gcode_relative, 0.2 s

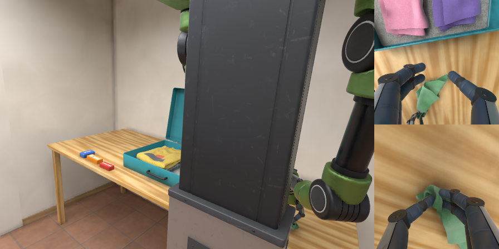R 428 -86 41, 0 0 -100, -47 88 0, 6, tips 0 -11 143, 12 12 145, -12 13 145. L 585 246 186, 0 0 -100, 97 -26 0, 41, tips 0 30 146, 12 -28 147, -12 -29 147. Base. Camera -518 -146 636, 81 54 -23, 57 -82 6

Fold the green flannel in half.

T1 G91 G1 X-0.7 Y-1.6 Z-1.0 A0.0 B0.0 C0.0 S26.8
T1 M100 (thumb) 0.0 -7.4 0.0
T1 M100 (index) 0.0 4.1 0.4
T1 M100 (middle) 0.0 5.1 0.1
T2 G91 G1 X0.0 Y0.0 Z0.0 A0.0 B0.0 C0.0 S41.0
